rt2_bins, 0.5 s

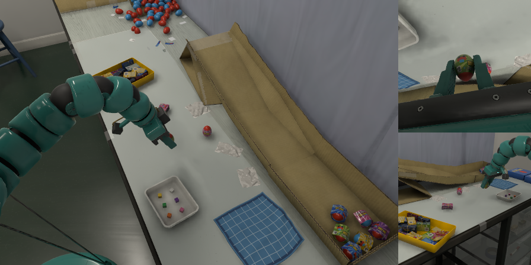R 531 85 93, 44 -2 -90, 4 100 0, 30. Camera 349 -479 732, 31 62 -72, 89 -45 -1

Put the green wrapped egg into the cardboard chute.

0 191 59 132 129 133 128 198
